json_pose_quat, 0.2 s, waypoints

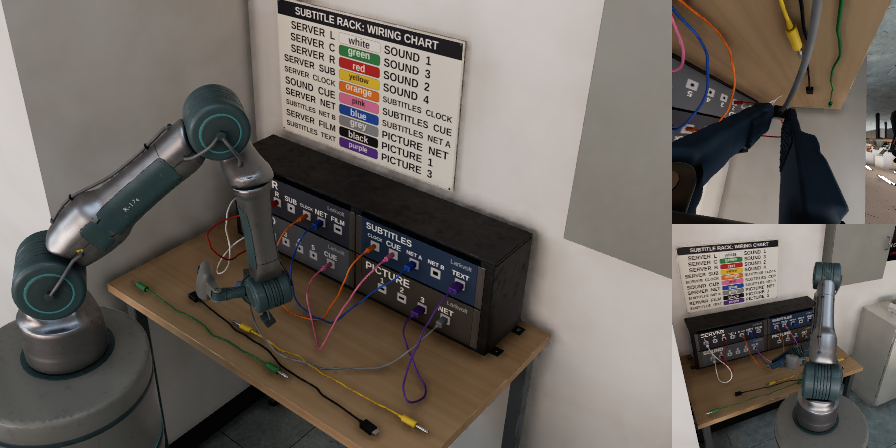R 433 -126 129, 54 65 -54, -73 68 10, 15. Base. Camera -739 -980 1170, 76 40 -52, 46 -89 -1
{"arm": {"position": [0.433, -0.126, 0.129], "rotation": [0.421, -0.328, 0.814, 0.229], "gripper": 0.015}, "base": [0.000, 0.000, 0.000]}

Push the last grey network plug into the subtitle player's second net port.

{"arm": {"position": [0.439, -0.173, 0.166], "rotation": [0.435, -0.272, 0.834, 0.206], "gripper": 0.008}}
